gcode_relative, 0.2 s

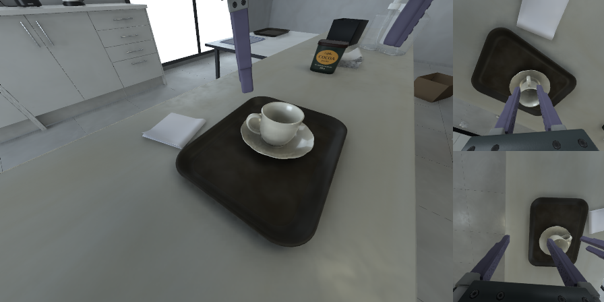R 349 0 225, 0 0 -100, 0 100 0, 80. L 380 198 143, 14 -15 -98, 74 67 0, 34. Camera 161 52 240, 53 45 -72, 65 -76 0

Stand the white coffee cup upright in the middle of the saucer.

M2
